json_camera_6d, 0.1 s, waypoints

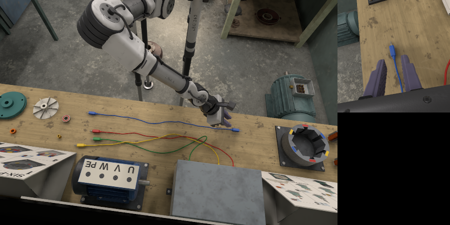R 241 35 845, 66 43 62, -14 88 -46, 25. Camera 854, 4 -46 -89
{"arm": {"position": [0.241, 0.035, 0.845], "rotation": [0.741, -0.214, -0.636, -0.141, 0.877, -0.459], "gripper": 0.025}}

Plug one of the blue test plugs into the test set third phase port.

{"arm": {"position": [0.245, 0.040, 0.864], "rotation": [0.750, -0.241, -0.616, -0.089, 0.886, -0.455], "gripper": 0.025}}
